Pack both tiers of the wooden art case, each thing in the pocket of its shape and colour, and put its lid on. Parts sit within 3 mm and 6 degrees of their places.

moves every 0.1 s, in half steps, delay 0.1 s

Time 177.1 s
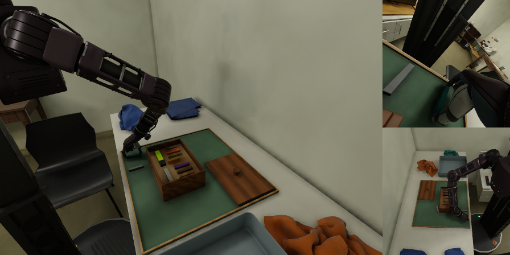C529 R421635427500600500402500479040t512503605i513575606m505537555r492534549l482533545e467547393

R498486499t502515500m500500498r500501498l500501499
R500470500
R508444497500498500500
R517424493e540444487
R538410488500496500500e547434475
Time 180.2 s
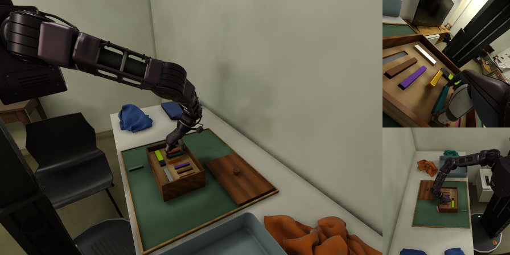C529 R475621411500600500410500456040t513503605i513575606m505538552r491536547l482535543e480533379

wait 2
Rt500507500i501493500
R498498499t500501500i500500501
Rt500498500i500502500
Rt500496500i500504500
R497498501t500493500i500507499m500499502r500500501l500500501
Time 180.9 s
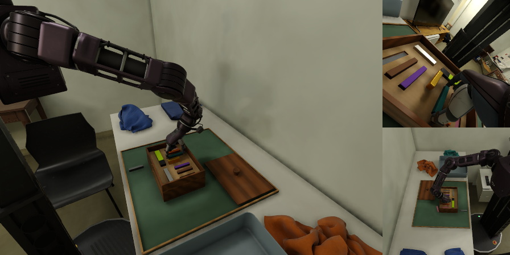C529 R476621411500600500410500456043t513502605i513577606m505538552r491536547l482535543e480533378

Rm500500505r501497503l501498502
Rm500500506r500499505l500498504
R497492501i500501500m500500505r500499503l500499503
R497478501m500500504r500500502l500500502
R488454498m500499504r500500502l501500501
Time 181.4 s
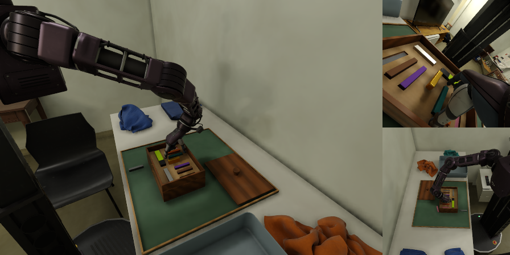C529 R475620411501600500410501456053t513495605i513584605m505537559r491534551l481533547e480532378

R470430498l501500501e523448469
R444424495r500500502l500500501
R416434492r500500502l500500501
R397458489l500500501
R387480488r500500502l500500501
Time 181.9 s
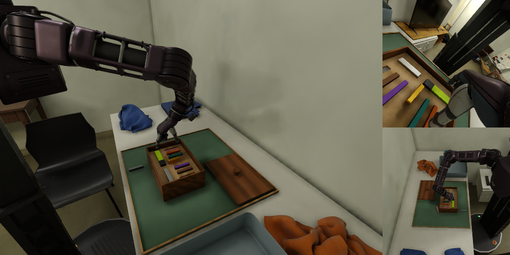C529 R463605410501600501410501456052t513495605i513584605m505536562r492534554l482533548e485521370

R384494489l500500501e498504508
R386500490l500500501e495510522
R398508492499500502500
R418522493l501500501
R445544496
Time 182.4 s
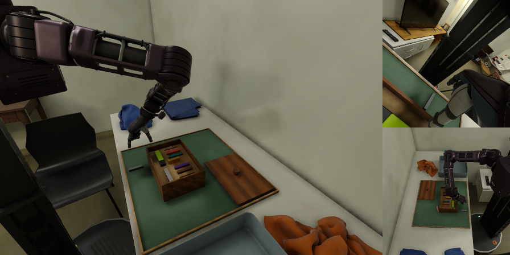C529 R436605407501600500410501456052t513495605i513584605m505536562r492534556l482533549e483525375

R471572499
R489590499
R496598500e472558519
R496584498e473548517
R498560499
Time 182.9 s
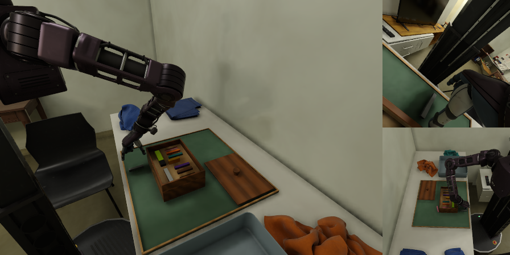C529 R431625406500600499410500456052t513495605i513584605m505536562r492534556l482533550e477538380

R497532501
R499514502
R498502499500500500500
hold
hold
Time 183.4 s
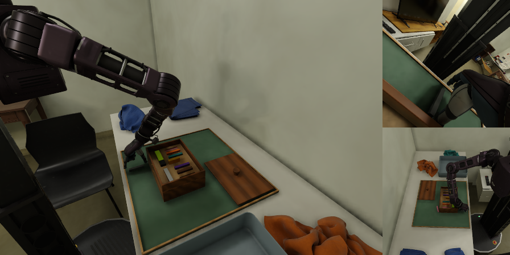C529 R431631406500600500410500456052t513495605i513584605m505536562r492534556l482533550e475541380

R499500502t500503500i500497500
R499504502t500504501i500494501r500500499
R497514501t500502500i500498500r500500499
R498520499t500503501i500495501
R498520499t500500499i500501500r500500501
R497514501t500502500i500496500r500501500
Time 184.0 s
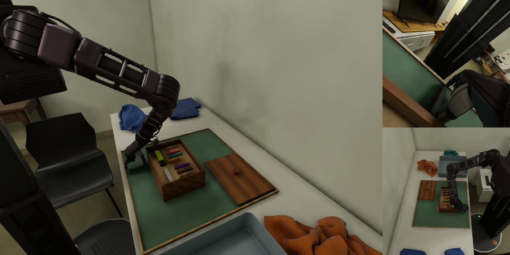C529 R431634406500600500410500456046t513499606i513578606m505536562r492534555l482533550e474543381

R499508502t500507501i501492501m500500498r500500498l500500498
Rt499498500i500502500m500501500r499500500l500499500
Rt500497499i500505499m500500501r500500501l500500501
Rt500496499i500503499l500500501
Rt500503500i500495500m500500499r500500499l500500499
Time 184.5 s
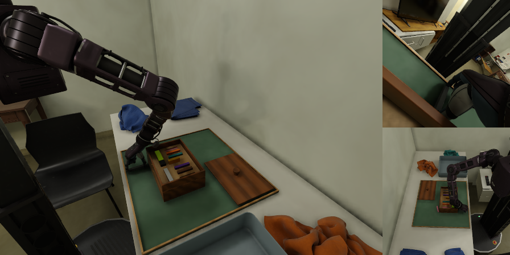C529 R431635406500600500410500456047t513499605i513579606m505537562r491534555l482533550e473544381

R498500499501502498500t500503500i500496500m500501500r500499500l500500499
Ri500496500m500501500r500499500l501500500
R496498498502502501500t500500499i500497500m500500501r500500501l500500501
Rt500502500m500499500r500501500
Rt500508501i500492500m500499498r500501498l500500498
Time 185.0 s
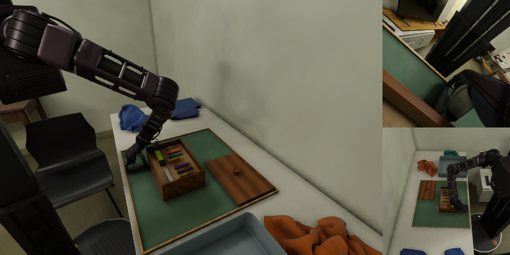C529 R431635406500600500410500457043t513500605i513575606m505537562r492533555l482533550e474544380

Rt500514501i500488500m500500497
Rm500500497r500500497
R499498502t500514500i501487500m500500497l501501498
R499488502r500500498
R497472501i501486499m500500497r500500498l501500498
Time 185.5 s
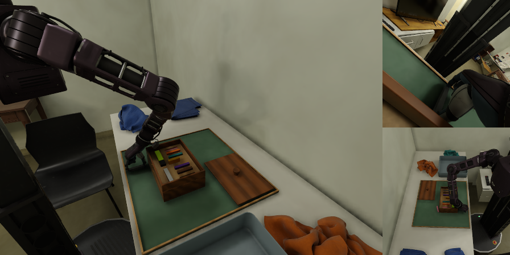C529 R431635406500600501410500457041t513502605i512574606m505537559r492534553l482533548e474544380

R498444499r500500498l500500498
R500420500e531446489
R506406497m500500498r500500498l500500498e536434483
R515404492
R536406483
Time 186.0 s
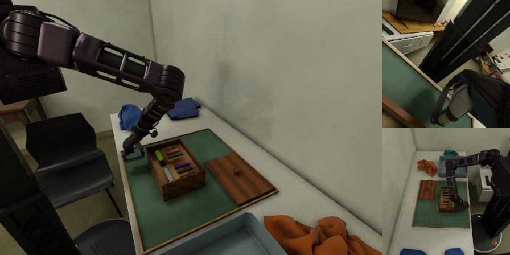C529 R431620406500600501410501457041t512502605i512573605m505537556r492534550l482533545e480533377

R560418472i501487500m500501498r500501498l500501499
R580442463
R591468460
R596486458e505470444
R599494457498500499500
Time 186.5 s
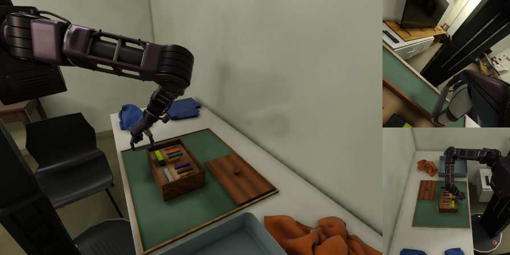C529 R447603399500600501410500457041t512502605i513573606m505538553r492535548l482534543e485520361

R600502455
R597508456
R595526457
R589544459
R583564462e497530523
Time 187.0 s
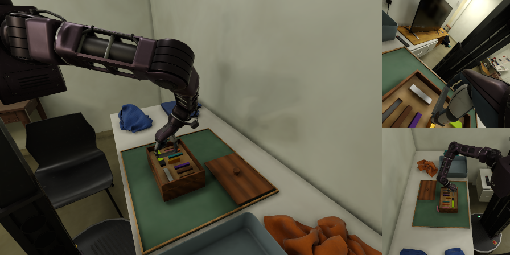C529 R473604388499600501409500458041t512502605i513573606m505538553r492535548l482534543e485517352

R571570467
R552560478497498496500
R532542485
R514522494499500497500
R504508497
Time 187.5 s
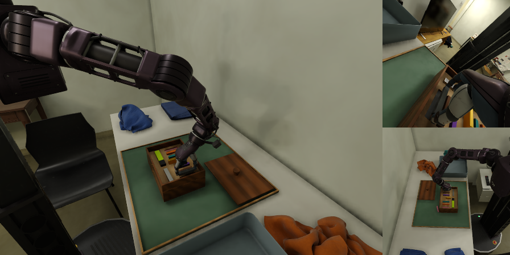C529 R489618381500600500410500457041t512502605i513573606m505538553r492535548l482534543e484526358

hold
hold
hold
R499500502500498500500
R499504502
R497506501500498500500
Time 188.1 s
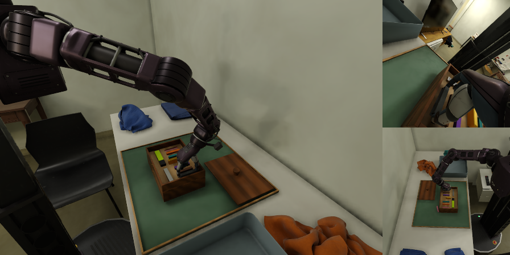C529 R490620380500600500410500457041t512502605i513573606m505538553r492535548l482534543e483527359

R497506501
R497506501
R497506501
hold
hold
